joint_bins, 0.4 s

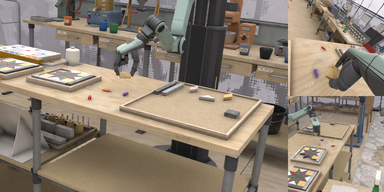R joints -19 15 105 -31 -94 46, 626 90 95, 3 -2 -100, 81 -59 3, 28, tips 19 24 149, 20 88 150, 8 54 76, -13 52 67. Torso joints 714. Base. Camera 1836 1289 535, -71 -63 -31, -68 73 8

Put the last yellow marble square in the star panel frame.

169 136 116 129 133 128 28 128 128 128 128 128 128 128 128 128 128 128 128 128 128 128 128
